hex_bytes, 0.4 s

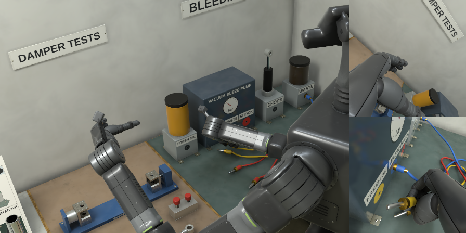R 107 1090 1455, -19 92 36, 88 -1 48, 0, tips 12 58 100, 24 28 93, 7 46 63, -10 43 55, -22 42 50. L -223 737 1119, 49 17 86, 87 -21 -45, 96, tips 15 12 123, 21 -106 124, 4 -106 125, -13 -107 122, -28 -104 102. Base. Camera 1124, -5 54 84, 100 8 0

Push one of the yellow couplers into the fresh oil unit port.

800800800800800800FFF800800800800800800800800800800800800800800800800800800800800800000800800800800800800800800800800800800800800800800800800
